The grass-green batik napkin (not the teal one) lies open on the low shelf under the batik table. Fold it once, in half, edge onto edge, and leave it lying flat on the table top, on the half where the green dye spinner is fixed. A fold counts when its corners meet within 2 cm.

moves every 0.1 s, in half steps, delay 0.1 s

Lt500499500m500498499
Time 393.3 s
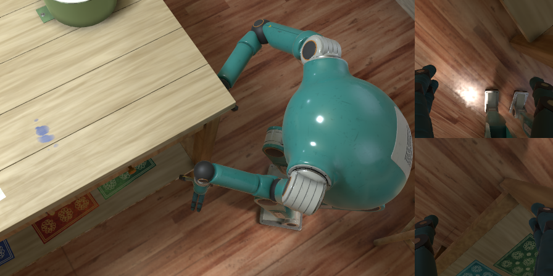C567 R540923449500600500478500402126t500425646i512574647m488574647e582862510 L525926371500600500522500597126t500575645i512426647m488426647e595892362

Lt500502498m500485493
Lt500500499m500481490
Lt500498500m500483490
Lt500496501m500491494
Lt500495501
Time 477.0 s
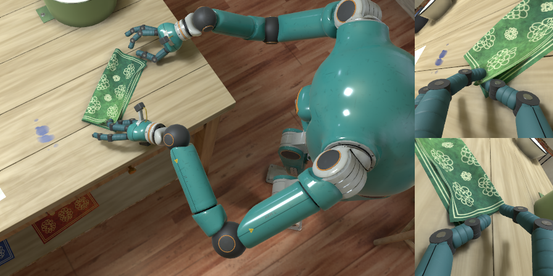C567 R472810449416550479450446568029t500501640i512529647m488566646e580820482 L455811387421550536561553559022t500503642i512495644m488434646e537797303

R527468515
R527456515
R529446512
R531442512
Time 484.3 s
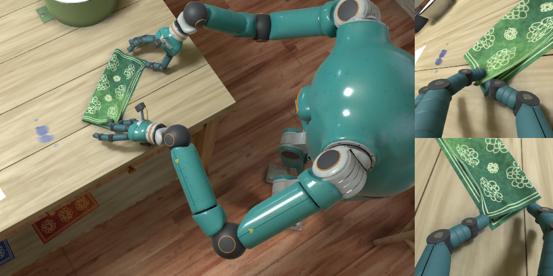C567 R478814441439574473436474572061t500498640i512567647m488586640e570813479 L456811387421551536561553559022t500503642i512495644m488434646e537796302

R505506511t500505501
Rt500506499
Rt500504497
Rt500500497
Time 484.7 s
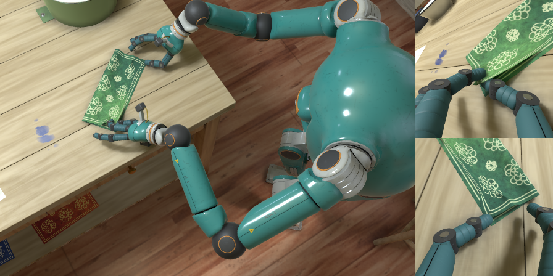C567 R479814442439575473436474572056t500504641i512567647m488586640e571813480 L456811387421551536561553559022t500503642i512495644m488434646e537796302

R499502502500500500500t500496497
Rt500491499
Rt500495502
Rt500498503
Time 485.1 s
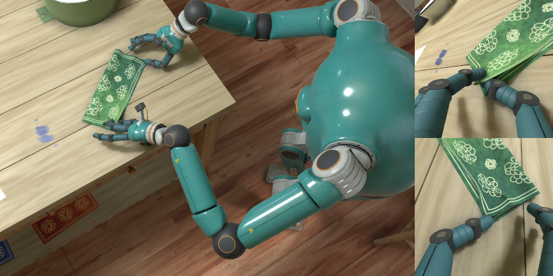C567 R479814443440575473436475572058t500502637i512567647m488586640e571813480 L456811387421551536561553559022t500503642i512495644m488434646e537796302

Rt500500505
Rt500502505
Rt500501505
Rt500499504
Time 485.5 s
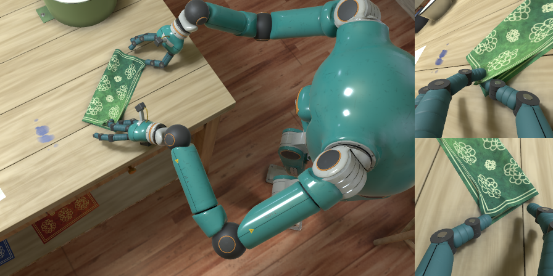C567 R479814443439575473436474572057t500502640i512567647m488586640e571813480 L456811387421550536561554559022t500503642i512495644m488434646e537796302

Rt500496502
Rt500493499
R501504502t500492497
R503500503t500492496
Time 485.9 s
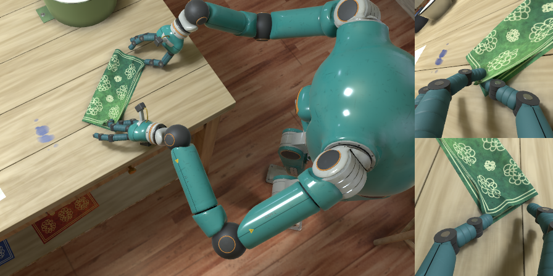C567 R479814443439575473436474572057t500503641i512567647m488586640e571813480 L456811387421551536561553559022t500503642i512495644m488434646e537796302

R506494505t500492496
R508488506t500497498
R512484507t500503501
R516482504t500506503
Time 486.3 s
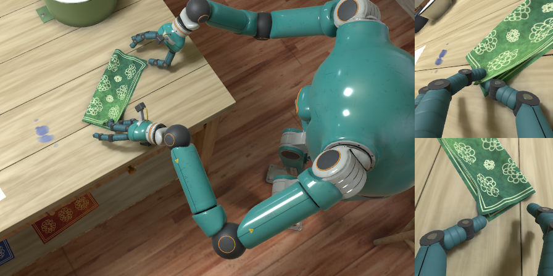C567 R480812444439575473436474572065t500495637i512567647m488586640e571813481 L456811387421551536561553559022t500503642i512495644m488434646e537796302

R515482500
R512484499
R508488498
R504496499
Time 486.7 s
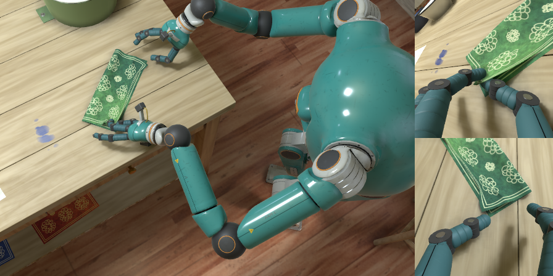C567 R483808444439575473436474572059t500501640i512567647m488586640e571812482 L456811387421551536561553559022t500503642i512495644m488434646e537796302

hold
hold
Li500487502
hold
Li500487502
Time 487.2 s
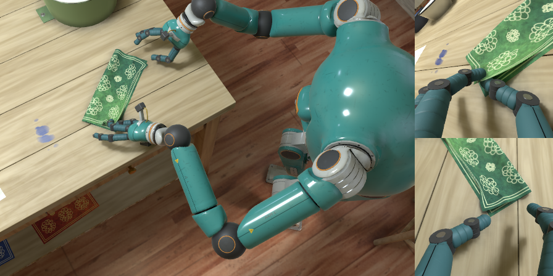C567 R483808444439575473436475572059t500501640i512567647m488586640e571812482 L456811387421551536561553559022t500503642i512494644m488434646e537796302

Li500486502
Li500487501
hold
Li500494500
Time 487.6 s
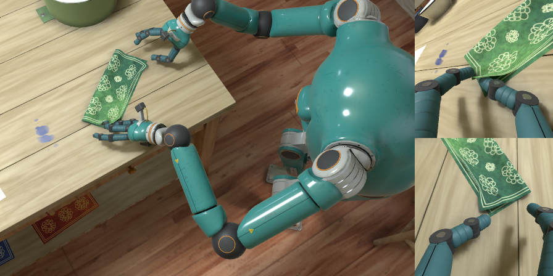C567 R483808444439575473436475572059t500501640i512567647m488586640e571812482 L456811387421551536561553559030t500502642i512476647m488434646e537796302

hold
hold
L501500498
L502500493
L504498486
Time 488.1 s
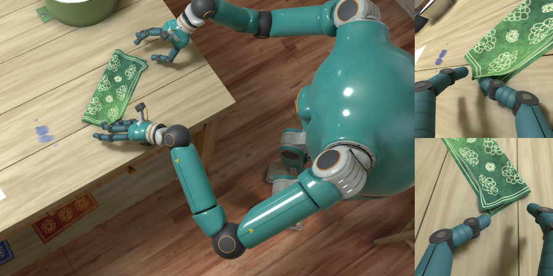C567 R483808444439575473436475572059t500501640i512567647m488586640e571812482 L456811387421551536561553559033t500502642i512471647m488434646e537796302

L506498479
L509498474
L510496470
L512484471
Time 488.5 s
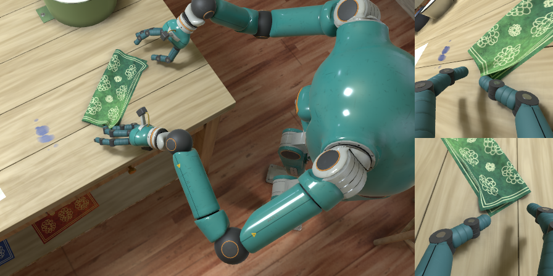C567 R483808444439575473436475572059t500501640i512567647m488586640e571812482 L457810383421551536561554559033t500502642i512470647m488434646e539796298

L514474469
L516458470
L519448472e507460467
L517448474e505458469
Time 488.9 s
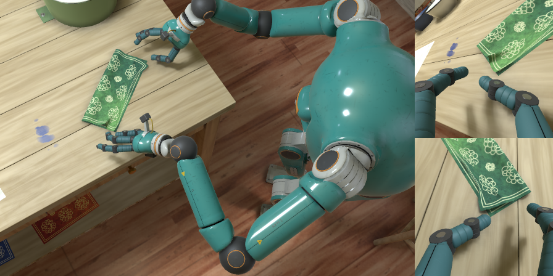C567 R483808444439575473436475572059t500501640i512567647m488586640e571812482 L460805376421550536561554559033t500502642i512470647m488434646e542792292

L517452478
L512466484
L507476489
L503490495
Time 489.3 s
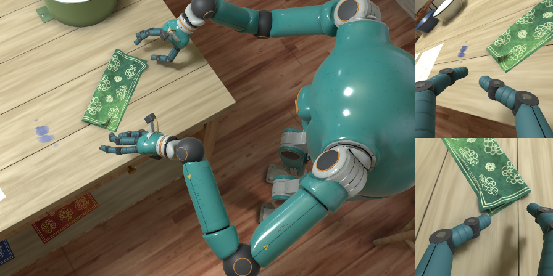C567 R483808444439575473436475572059t500501640i512567647m488586640e571812482 L464795372421550536561553559033t500502642i512470647m488434646e543784286

L500496500
hold
hold
R493502496
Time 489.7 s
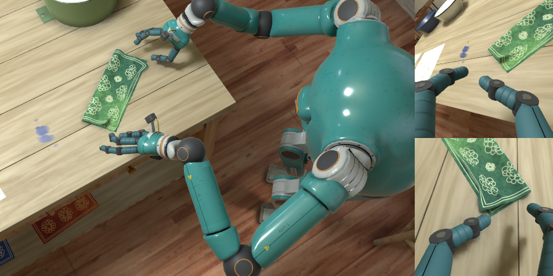C567 R483808444439575473436475572059t500501640i512567647m488586640e571812482 L464793371421550536561553559033t500502642i512470647m488434646e543783286

R485506492
R477510486
R474510483
R479510485
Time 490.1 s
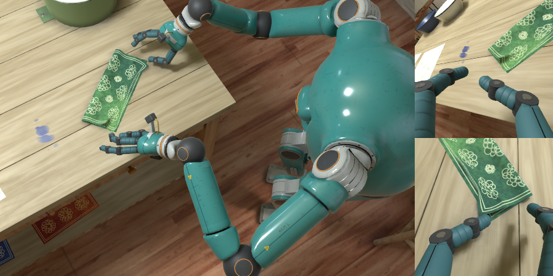C567 R480809442440575473436475572059t500501640i512567647m488586640e570812480 L464793371421550536561553559033t500502642i512470647m488434646e543783286

R485512492
R493514496
R500514500
R504510501
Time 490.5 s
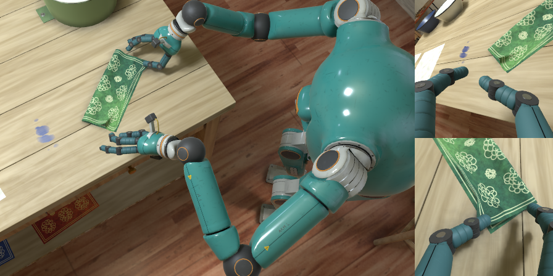C567 R477812440440575473436475572059t500501640i512567647m488586640e568811478 L464793371421550536561553559033t500502642i512470647m488434646e543783286

R502506499498498501500
hold
R500502500500500500500
hold
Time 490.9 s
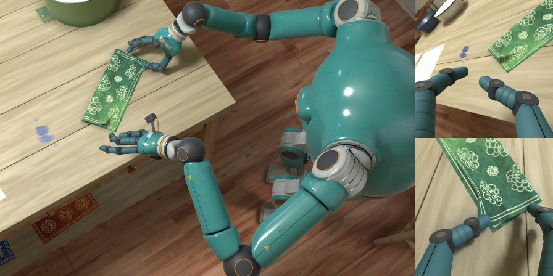C567 R477814440440575472435475572059t500501640i512567647m488586640e569812478 L464793371421550536561553559033t500502642i512470647m488434646e543783286

hold
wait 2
R500498500
R500492500
R498486501
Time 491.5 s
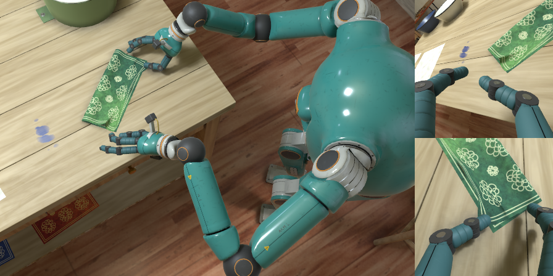C567 R478813440440575472435475572059t500501640i512567647m488586640e569812478 L464793371421550536561553559033t500502642i512470647m488434646e543783286

R490480501
R477476500
R461478501
R444484502
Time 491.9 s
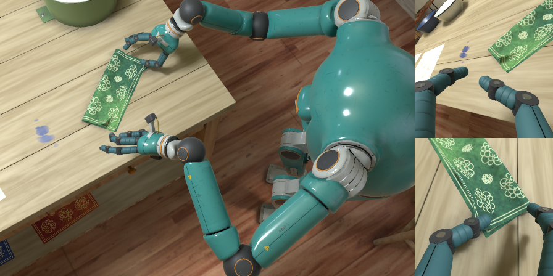C567 R474809440440575472435475572059t500501640i512567647m488586640e567809478 L464793371421550536561553559033t500502642i512470647m488434646e543783286

R437494504
R435500505
R443504504
R456508505
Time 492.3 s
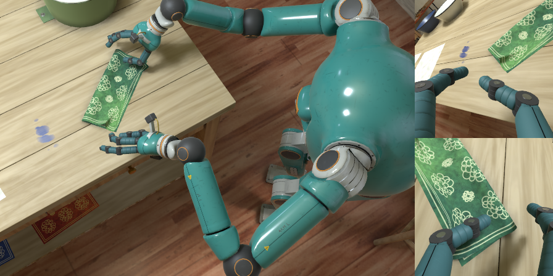C567 R461808441440575472435475572059t500501640i512567647m488586640e559801474 L464793371421550536561553559033t500502642i512470647m488434646e543783286

R472514504
R488516501
R494516502
R494514502
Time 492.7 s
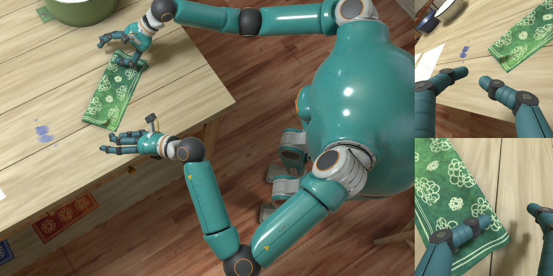C567 R455811441440575472435475572059t500501640i512567647m488586640e557797472 L464793371421550536561553559033t500502642i512470647m488434646e543783286

R490506503
R488500503
R489500505
R489500505
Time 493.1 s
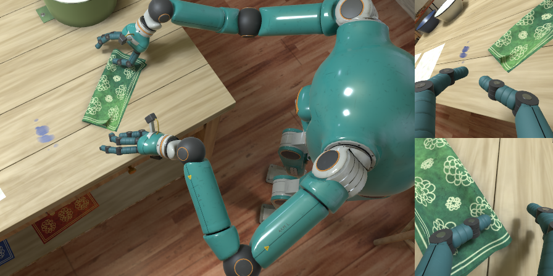C567 R453812442440575472435475572059t500501640i512567647m488586640e556797472 L464793371421550536561553559033t500502642i512470647m488434646e543783286

R490500503
R492500502
hold
hold
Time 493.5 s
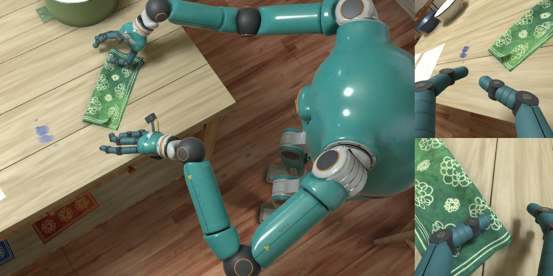C567 R452812443440575472435475572059t500501640i512567647m488586640e555795471 L464793371421550536561553559033t500502642i512470647m488434646e543783286

hold
L501502512499504498500
L502506527498506494500
R500500500 L502512549494510487500
L503520568492514481500
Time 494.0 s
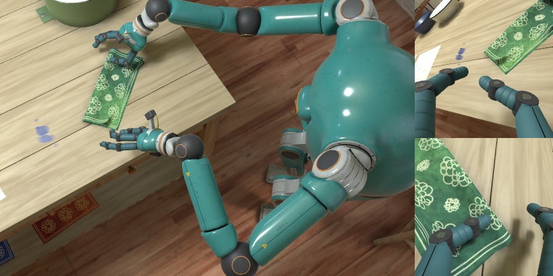C567 R452812443440575472435475572059t500501640i512567647m488586640e555795471 L464794375424553538564552556033t500502642i512470647m488434646e541784288

L505522580492518479500
L506522584489520478500
L505520582489518478500e457488573
L505520580492518479500
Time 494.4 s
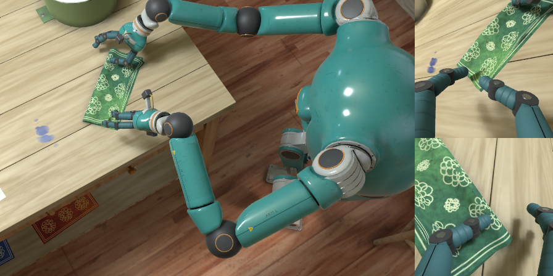C567 R452812443440575472435475572059t500501640i512567647m488586640e555795471 L466799392439567543579544543033t500502642i512470647m488434646e532784301

L502520570494516485500
L501520558495514491500
L500520548499514496500
L500518542500512500500
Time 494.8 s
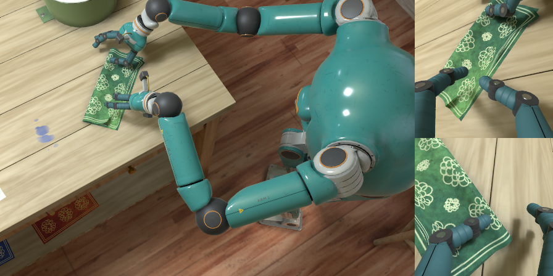C567 R452812443440575472435475572059t500501640i512567647m488586640e555795471 L466804407451574546587538532033t500502642i512470647m488434646e526783315

L499520538500512500500
L499518540500512500500
L499516538500510500500
L498514536500510500500
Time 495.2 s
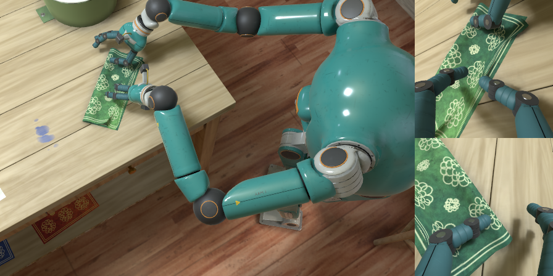C567 R452812443440575472435475572059t500501640i512567647m488586640e555795471 L466808416456574550590537524033t500502642i512470647m488434646e525785322

L500512527500508500500
L501508516
L500504506501502502500
hold
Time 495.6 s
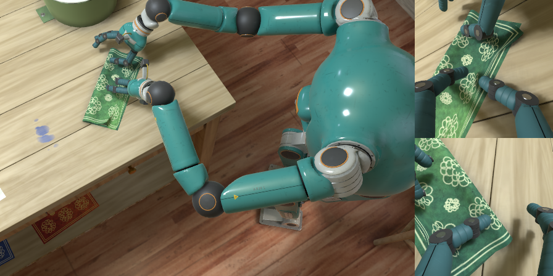C567 R452812443440575472435475572059t500501640i512567647m488586640e555795471 L466810421458574552591537520033t500502642i512470647m488434646e524786326

L500500500
hold
L500500500
L500502500
L500504500
L500506500499500498500
L498508501
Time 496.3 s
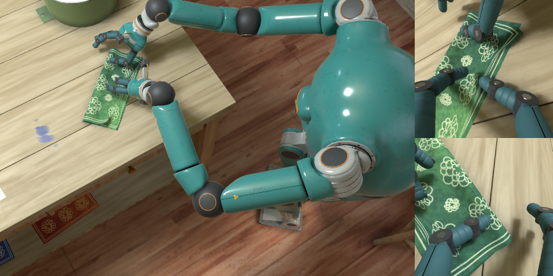C567 R452812443440575472435475572059t500501640i512567647m488586640e555795471 L466811421458574552590538520033t500502642i512470647m488434646e524786326

L498508501
L500508500
L500506500
L500506500t500501500
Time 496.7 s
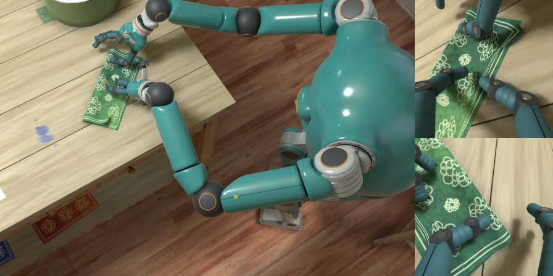C567 R452812443440575472435475572059t500501640i512567647m488586640e555795471 L465812421458574552591537519032t500502642i512470647m488434646e524787327

L500500500t500502501
Lt500503502
Lt500506503
Lt500507504
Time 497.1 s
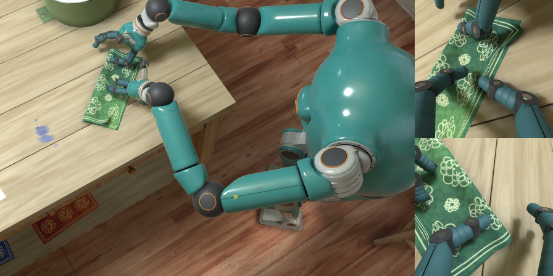C567 R452812443440575472435475572059t500501640i512567647m488586640e555795471 L465812421458574552591537519032t500501641i512470647m488434646e524787327

Lt500508504
Lt500508505
Lt500507504
Lt500506503
